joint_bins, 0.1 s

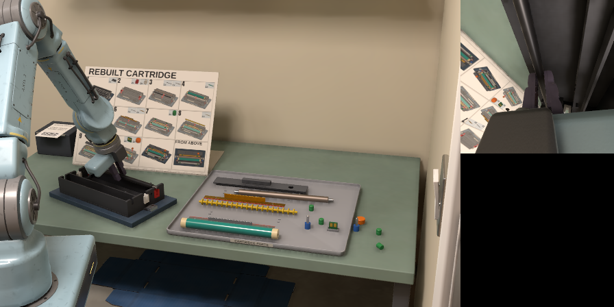R joints -93 40 -22 115 22 10 93, 208 508 849, 24 29 -93, -59 -71 -37, 11. Torso joints 491. Base. Camera 447 -1078 1529, 3 93 -37, 100 -4 -2

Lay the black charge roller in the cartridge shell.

129 129 129 128 129 126 128 25 128 128 128 128
